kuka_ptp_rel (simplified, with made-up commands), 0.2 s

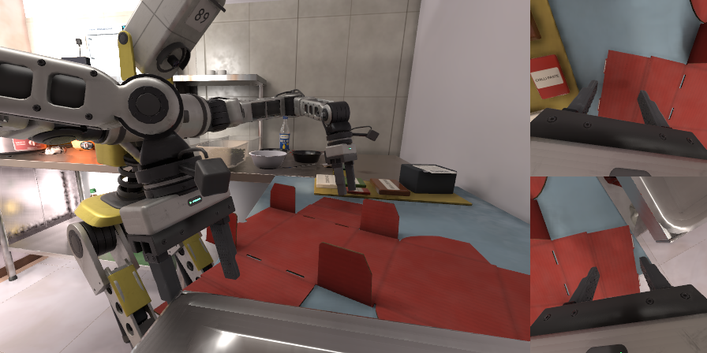R joints 112 56 -115 108 -90 67 52, 477 -240 50, 26 7 -96, 0 -100 -7, 70. L joints 107 60 -110 104 -90 70 42, 487 276 49, 25 -8 -96, -4 -100 7, 70. Torso joints 284. Base. Camera 677 -424 249, -53 81 -24, 83 55 1

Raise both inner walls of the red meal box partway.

R: PTP_REL {A1 -1.42, A2 -0.24, A3 -0.41, A4 -0.06, A5 -1.30, A6 -1.29, A7 0.55}
L: PTP_REL {A1 -1.35, A2 -0.09, A3 -0.44, A4 0.15, A5 -1.14, A6 -1.40, A7 0.49}
